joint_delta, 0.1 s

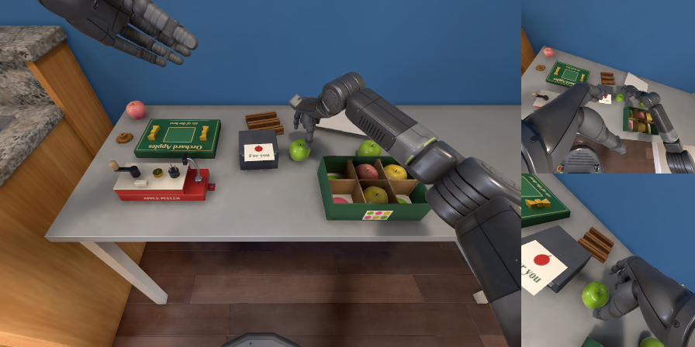R joints 73 23 -63 62 57 -61 21, 674 -126 97, -3 7 -100, 97 26 -1, 53, tips 15 0 125, 15 94 126, 6 43 74, -10 40 66, -22 40 59. L joints 91 42 -39 114 85 -95 112, 434 98 449, 3 -81 -59, -89 -28 35, 96, tips 15 12 123, 21 -106 124, 4 -106 125, -13 -107 122, -28 -104 102. Torso joints 283. Base. Head 0 46. Camera 98 1 571, 66 0 -75, 0 -100 0

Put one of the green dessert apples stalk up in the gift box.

R492501500501493509503499t500500500i500499500m500500499r500500500l500500499 L500500500501500500500500 E500500
